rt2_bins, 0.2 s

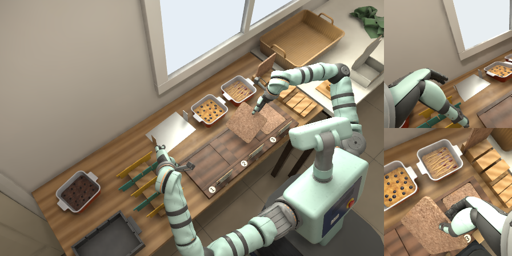R 513 -61 129, -4 74 -67, 24 -64 -73, 3, tips 13 30 104, 18 46 104, 4 45 104. L 531 392 233, 16 -45 -88, -98 0 -17, 81, tips 13 10 103, 18 -89 104, 3 -89 105. Base. Camera 97 646 1217, 41 -34 -85, -64 -77 0

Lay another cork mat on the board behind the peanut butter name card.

0 121 145 118 142 143 112 255 128 128 128 128 128 128 128 128 128 128 128 128 128 128 128 0 128 128 128 128 128 128 128 128 128 128 128 128
